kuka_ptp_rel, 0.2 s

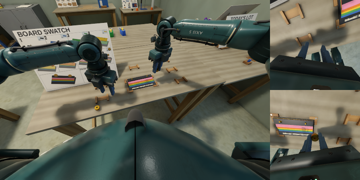R joints 100 28 -102 84 -80 85 -160, 519 -124 84, 0 0 -100, 56 -83 0, 24. L joints 88 42 -85 122 90 -94 64, 369 132 74, 0 0 -100, -26 -96 0, 42. Torso joints 375. Base. Head 0 52. Camera 105 0 416, 62 0 -78, 0 -100 0

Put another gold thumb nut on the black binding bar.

R: PTP_REL {A1 -1.71, A2 -7.09, A3 -0.65, A4 -8.06, A5 0.17, A6 -1.16, A7 -3.35}
R: GRIP(14.8)
L: PTP_REL {A1 -1.30, A2 7.68, A3 -0.07, A4 7.58, A5 -0.74, A6 0.80, A7 8.74}
SET_torso({t1 2.9})
